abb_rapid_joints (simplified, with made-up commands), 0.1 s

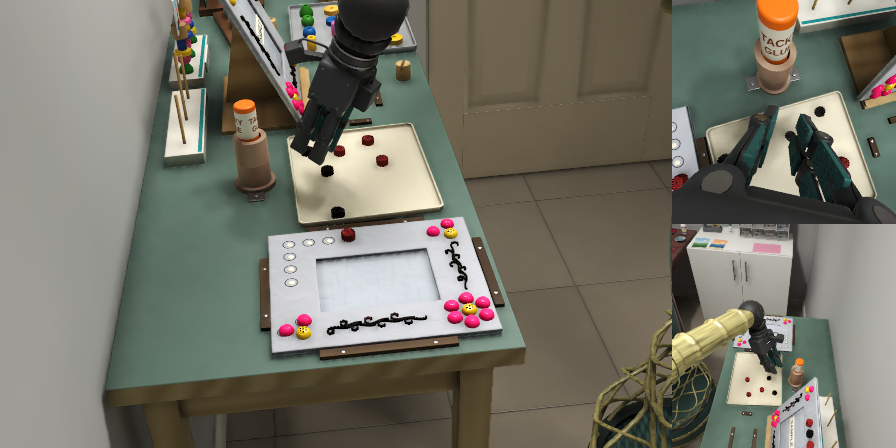R joints 123 28 69 117 89 77 -80, 687 -11 893, 41 -10 -91, -25 -97 0, 26. Torso joints 423. Camera 409 1018 1510, 20 -79 -58, -98 -20 -6
MoveAbsJ [123.0,28.3,68.9,116.6,89.3,77.5,-79.9], v10, fine, tool0;
g_MoveTo 25.8;
Set_torso [422.6];

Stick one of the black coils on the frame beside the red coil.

MoveAbsJ [122.3,29.6,67.4,117.0,87.6,76.6,-80.2], v200, fine, tool0;
